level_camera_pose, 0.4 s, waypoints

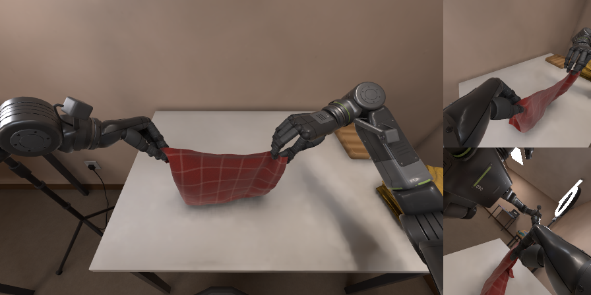R 148 340 290, -55 81 -21, -72 -59 -36, 0, tips 9 59 117, 20 37 120, 4 67 125, -13 52 122, -27 54 109. L -135 326 294, 59 80 -13, -28 5 -96, 0, tips 15 -42 126, 21 -52 126, 4 -48 126, -12 -47 122, -27 -49 109. Base. Head 0 42. Camera 1347, 0 72 69, 100 0 0
R537585323445581479428441464000t500500500i500500500m500500500r500500500l500500500 L466582323559580487472505404000t500500500i500500500m500500500r500500500l500500500 B500500500 E500500

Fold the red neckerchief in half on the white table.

R537594313446581476429441461000t511520486i498490494m500490496 L466590314558578477463499407000t502476491i498515494m500506497r500499500 E499500
